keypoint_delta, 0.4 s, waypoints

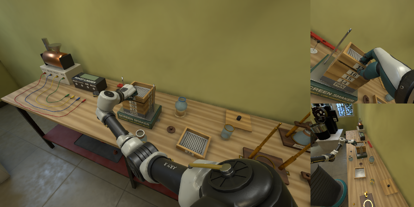R -131 504 647, 28 86 44, 35 -51 79, 9, tips 15 33 124, 24 57 125, 7 57 126, -10 43 56, -22 42 51. Base. Head -42 40. Camera 730, 0 65 76, 100 -1 0

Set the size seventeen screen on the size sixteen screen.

R499505503499493515492502500t502514496i499493498m499490494r500499500l501500501
